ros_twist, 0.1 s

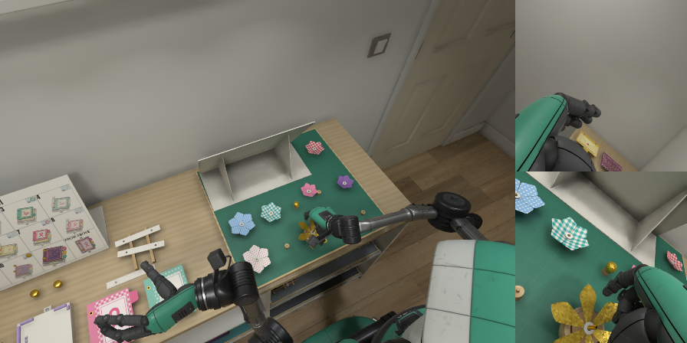R 467 13 892, 2 3 -100, 100 -1 2, 58, tips 15 -3 125, 15 97 125, 6 43 74, -10 40 66, -21 39 60. L 382 527 1247, 73 67 -14, 65 -74 -16, 96, tips 15 12 123, 21 -106 124, 4 -106 125, -13 -107 122, -28 -104 102. Base. Camera 141 351 1829, 54 -23 -81, -42 -91 -2

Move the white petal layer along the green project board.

right_twist: {linear: {x: 0.003, y: 0.038, z: 0.051}, angular: {x: 0.13, y: 0.02, z: 0.05}}
right_gripper: {position: 0.061}
right_thumb: {thumb_x: 0.000, thumb_y: -0.011, thumb_z: -0.001}
right_index: {index_x: 0.001, index_y: 0.010, index_z: 0.000}
right_middle: {middle_x: 0.000, middle_y: 0.000, middle_z: 0.000}
right_ring: {ring_x: 0.000, ring_y: 0.000, ring_z: 0.000}
right_little: {little_x: 0.000, little_y: 0.000, little_z: 0.000}
left_twist: {linear: {x: 0.000, y: 0.000, z: 0.000}, angular: {x: 0.00, y: 0.00, z: 0.00}}
left_gripper: {position: 0.096}
left_thumb: {thumb_x: 0.000, thumb_y: 0.000, thumb_z: 0.000}
left_index: {index_x: 0.000, index_y: 0.000, index_z: 0.000}
left_middle: {middle_x: 0.000, middle_y: 0.000, middle_z: 0.000}
left_ring: {ring_x: 0.000, ring_y: 0.000, ring_z: 0.000}
left_little: {little_x: 0.000, little_y: 0.000, little_z: 0.000}
cmd_vel: {linear: {x: 0.000, y: 0.000}, angular: {z: 0.00}}
